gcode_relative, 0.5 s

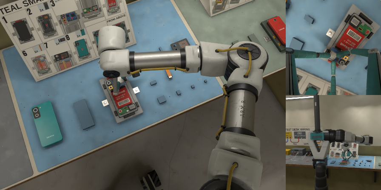R 545 -171 7, 2 1 -100, -2 100 1, 20, tips 0 -16 167, 15 8 167, -14 8 167. Base. Camera 115 -80 993, 33 -14 -93, -42 -91 -1

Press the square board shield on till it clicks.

G91 G1 X0.2 Y-2.8 Z-0.7 A-0.1 B0.6 C0.1 S3.2
M100 (thumb) 0.0 9.0 -0.1
M100 (index) -7.4 -3.8 -0.1
M100 (middle) 7.4 -3.8 -0.1
